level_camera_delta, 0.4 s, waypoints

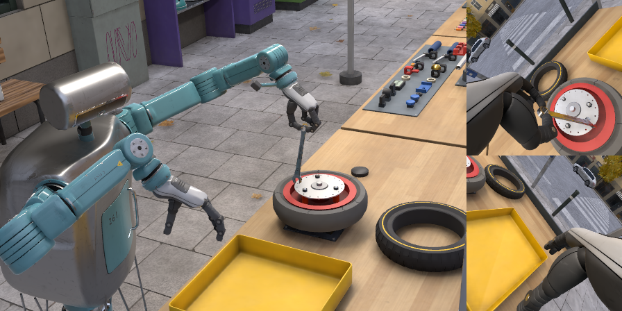R -144 754 1187, 0 100 0, 98 0 -21, 96, tips 15 -12 123, 21 106 124, 4 106 125. L 140 752 1656, 0 100 0, -80 0 59, 7, tips 17 -32 106, 18 -61 108, 6 -45 62. Base. Camera 1020, -3 44 90, 100 8 0

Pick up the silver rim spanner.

R500500500500500500500t500500500i500500500 L560557582500500500493t500496497i501506497m500500500
